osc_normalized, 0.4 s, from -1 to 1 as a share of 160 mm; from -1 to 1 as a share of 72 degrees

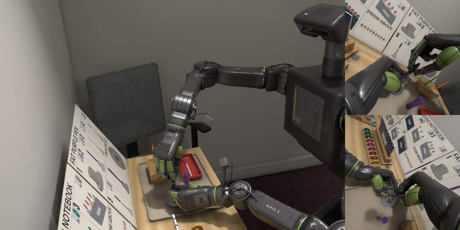R 557 7 107, 0 1 -100, 72 69 1, 5, tips 15 35 125, 24 55 126, 6 56 126, -10 40 66, -22 39 60. L 553 11 56, 33 -90 -28, -94 -35 0, 0, tips 14 -40 123, 16 -61 124, 7 -45 63, -10 -43 56, -22 -42 51. Base. Camera 721 919 723, -17 -90 -41, -97 22 -7

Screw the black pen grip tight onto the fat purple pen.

[-0.005, -0.002, -0.006, -0.009, 0.003, -0.345, 1.00, 0.016, 0.107, -0.030, -0.008, -0.013, -0.010, 0.000, -0.014, -0.010, 0.000, 0.000, -0.019, 0.005, 0.000, -0.019, 0.000, 0.000, 0.000, 0.000, 0.000, 0.000, 1.00, 0.000, 0.000, 0.000, 0.000, 0.000, 0.000, 0.000, 0.000, 0.000, 0.000, 0.000, 0.000, 0.000, 0.000, 0.000, 0.000, 0.000, 0.000]
